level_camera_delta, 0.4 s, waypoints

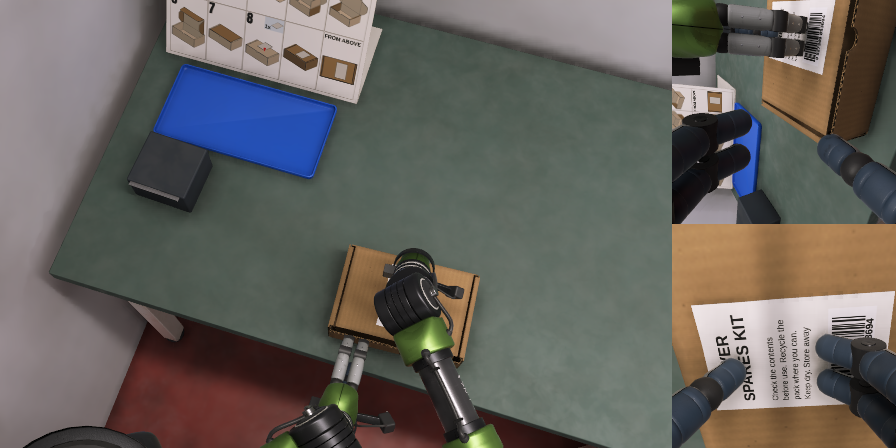R 122 1270 351, 1 100 4, -25 4 -97, 41, tips 0 -32 145, 12 27 145, -12 27 145. L 27 1181 222, 22 55 80, -14 83 -53, 39, tips 0 29 145, 12 -27 146, -12 -27 146. Base. Camera 2218, 0 94 35, 100 0 0

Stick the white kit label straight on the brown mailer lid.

R499494489497500500558t500471498i500535499m500536499 L496498502499499501501t500500500i500500500m500500500 B500500500
